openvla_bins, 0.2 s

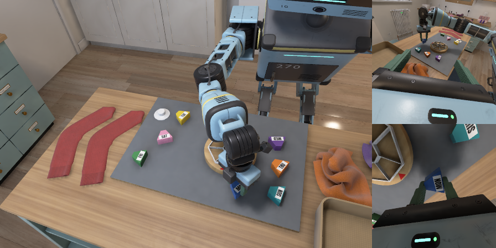R 152 182 801, 10 67 74, 62 54 -57, 42. L 577 -120 750, -92 37 11, -17 -63 76, 110. Base. Camera 1600, -9 -67 -74

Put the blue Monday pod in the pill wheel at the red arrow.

123 101 122 131 153 156 84 128 128 128 128 128 128 255 128 128 128
